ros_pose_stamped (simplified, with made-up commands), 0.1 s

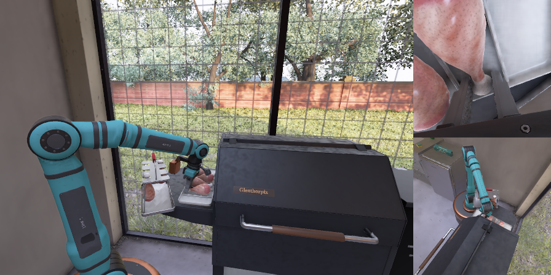R 432 189 868, -25 1 -97, -50 -86 12, 25. Base. Camera 303 -665 1380, 25 93 -26, 97 -26 1
pose: {position: {x: 0.4319, y: 0.1892, z: 0.8678}, orientation: {x: 0.956, y: -0.265, z: -0.123, w: 0.029}}
gripper: {position: 0.0250}
base: {forward: 0.0000, left: 0.0000, turn_left: 0.000}

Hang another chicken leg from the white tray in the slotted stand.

pose: {position: {x: 0.4315, y: 0.1891, z: 0.8747}, orientation: {x: 0.956, y: -0.265, z: -0.123, w: 0.029}}
gripper: {position: 0.0240}
base: {forward: -0.0002, left: 0.0002, turn_left: 0.000}
